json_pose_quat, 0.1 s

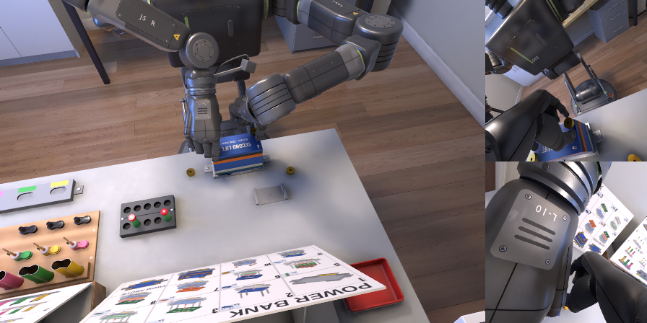R 456 -52 103, 0 0 -100, 99 -16 0, 14, tips 15 26 124, 15 68 125, 6 43 74, -10 40 66, -21 39 59. L 413 53 103, 0 0 -100, 98 19 0, 15, tips 15 -26 124, 15 -68 126, 6 -43 74, -10 -41 66, -21 -39 59. Base. Camera 899 -52 669, -57 8 -82, 19 98 -3
{"right": {"position": [0.456, -0.052, 0.103], "rotation": [0.001, -0.761, -0.649, -0.002], "gripper": 0.014, "thumb": [0.015, 0.026, 0.124], "index": [0.015, 0.068, 0.125], "middle": [0.006, 0.043, 0.074], "ring": [-0.010, 0.040, 0.066], "little": [-0.021, 0.039, 0.059]}, "left": {"position": [0.413, 0.053, 0.103], "rotation": [0.000, -0.637, -0.771, 0.001], "gripper": 0.015, "thumb": [0.015, -0.026, 0.124], "index": [0.015, -0.068, 0.126], "middle": [0.006, -0.043, 0.074], "ring": [-0.010, -0.041, 0.066], "little": [-0.021, -0.039, 0.059]}, "base": [0.000, 0.000, 0.000]}

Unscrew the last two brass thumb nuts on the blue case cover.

{"right": {"rotation": [-0.003, -0.755, -0.655, -0.003], "gripper": 0.008, "thumb": [0.015, 0.030, 0.124], "index": [0.015, 0.063, 0.125], "middle": [0.006, 0.044, 0.073]}, "left": {"position": [0.413, 0.052, 0.102], "rotation": [0.001, -0.630, -0.776, 0.002], "gripper": 0.008, "thumb": [0.015, -0.030, 0.124], "index": [0.015, -0.062, 0.126], "middle": [0.006, -0.043, 0.073], "little": [-0.022, -0.040, 0.060]}}
